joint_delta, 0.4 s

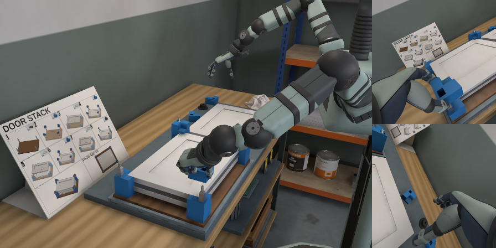R joints 159 38 -6 106 11 -11 -43, 520 -374 221, 1 0 -100, 99 11 1, 81, tips 12 -11 103, 17 85 105, 4 90 105, -11 90 102. L joints 146 48 -21 81 -31 -44 -32, 497 429 192, -12 -42 -90, -97 25 1, 46, tips 13 -8 105, 20 -67 105, 6 -68 105, -8 -36 47. Torso joints 704. Base. Camera 381 1291 716, 16 -90 -41, -98 -19 3

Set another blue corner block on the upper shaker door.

Rt500500500i500503499m500500500r500500500 L487506506492498501497485t502475496i499513498m500512497r500500500 B500500500
